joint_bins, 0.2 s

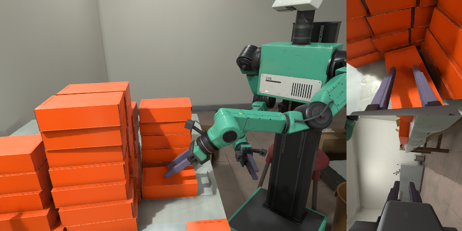R joints -36 -8 -6 116 91 -42 -14, 381 17 10, 73 68 0, 0 0 -100, 21. L joints 52 -10 -47 53 41 -48 166, 635 -154 78, 45 -62 -64, -81 -59 0, 40. Torso joints 685. Camera 1078 319 522, -65 -66 -37, -70 71 -4

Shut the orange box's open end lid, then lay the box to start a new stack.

128 128 128 128 128 128 128 68 129 125 128 119 130 134 124 127 128
